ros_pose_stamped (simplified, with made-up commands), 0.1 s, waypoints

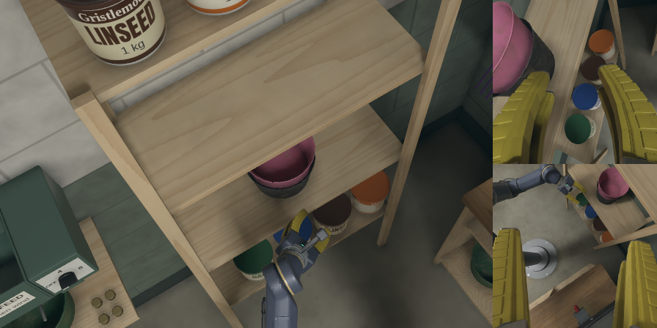R 432 98 1541, -5 61 -79, 100 5 -3, 110. L 442 480 935, 80 -16 -58, -42 -83 -35, 56. Camera -75 380 2356, 42 19 -89, 20 -97 -12
right_pose: {position: {x: 0.4317, y: 0.0980, z: 1.5414}, orientation: {x: -0.653, y: -0.684, z: -0.214, w: 0.244}}
right_gripper: {position: 0.1101}
left_pose: {position: {x: 0.4423, y: 0.4802, z: 0.9353}, orientation: {x: -0.844, y: 0.282, z: -0.452, w: 0.057}}
left_gripper: {position: 0.0564}

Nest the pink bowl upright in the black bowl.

finished: true
